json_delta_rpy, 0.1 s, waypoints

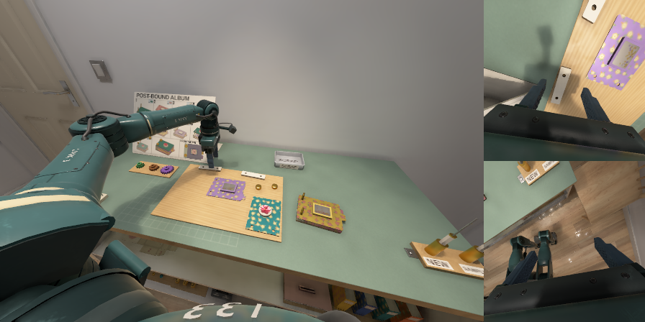R 304 -372 251, 0 0 -100, 0 -100 0, 110. L 528 413 62, -1 0 -100, -92 -40 1, 68. Base. Head 29 36. Camera 106 43 455, 71 39 -59, 49 -87 0

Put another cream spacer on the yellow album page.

{"right": {"position": {"x": 0.0, "y": -0.2, "z": 0.0}}, "left": {"position": {"x": 0.0, "y": 20.6, "z": -2.0}, "rotation": {"roll": 0.1, "pitch": -0.4, "yaw": -4.0}}, "base": {"forward": 0.3, "left": -0.5, "turn_left": 0.0}, "head": {"pan": -0.6, "tilt": 0.0}}
